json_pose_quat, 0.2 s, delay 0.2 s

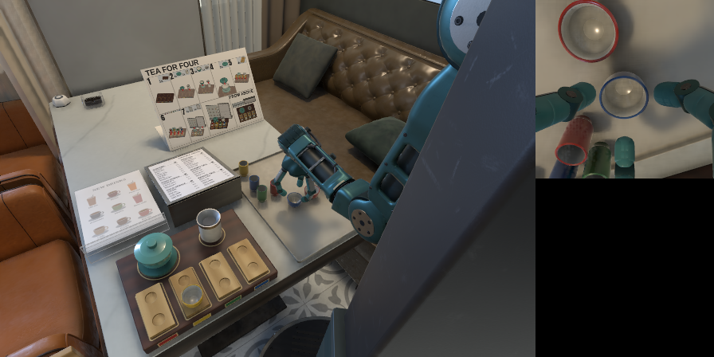R 386 179 68, -1 0 -100, -97 25 1, 55, tips 0 -36 152, 31 18 152, -31 18 153. Base. Camera -259 191 726, 72 8 -69, 13 -99 2
{"arm": {"position": [0.386, 0.179, 0.068], "rotation": [0.005, 0.610, -0.792, -0.003], "gripper": 0.055, "thumb": [0.000, -0.036, 0.152], "index": [0.031, 0.018, 0.152], "middle": [-0.031, 0.018, 0.153]}, "base": [0.000, 0.000, 0.000]}

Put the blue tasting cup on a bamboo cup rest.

{"arm": {"position": [0.387, 0.180, 0.061], "rotation": [0.002, 0.611, -0.792, 0.000], "index": [0.032, 0.018, 0.152], "middle": [-0.031, 0.019, 0.153]}}
